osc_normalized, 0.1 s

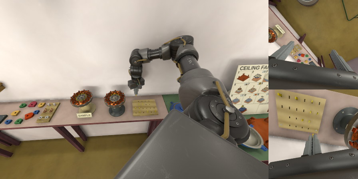R 485 -472 137, 0 0 -100, 33 95 0, 2. L 583 246 498, 0 0 -100, 0 100 0, 110. Base. Head -46 43. Camera 108 -60 692, 51 -53 -68, -72 -69 0

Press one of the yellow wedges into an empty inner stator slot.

[0.013, 0.041, 0.058, 0.004, -0.001, 0.119, 1.00, 0.000, 0.000, 0.000, 0.000, 0.000, 0.000, -1.00, 0.000, 0.000, 0.000, 0.000, 0.000]
